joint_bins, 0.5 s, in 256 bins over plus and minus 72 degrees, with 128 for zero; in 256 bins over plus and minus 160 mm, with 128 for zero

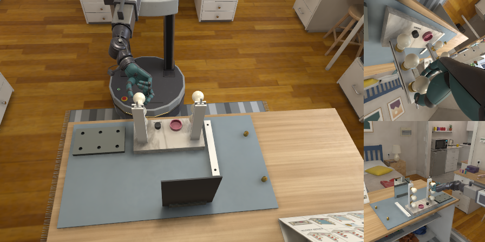R joints 4 85 103 -111 38 -18, 813 49 238, 100 3 8, 2 82 -57, 50, tips 15 15 122, 23 80 123, 6 80 123, -8 31 78, -18 32 70. Torso joints 638. Base. Camera 1414 148 973, -56 6 -83, 4 100 5

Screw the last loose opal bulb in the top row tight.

127 128 127 122 126 129 125 128 131 128 128 125 128 128 124 128 128 128 128 128 128 128 128 128 128 128
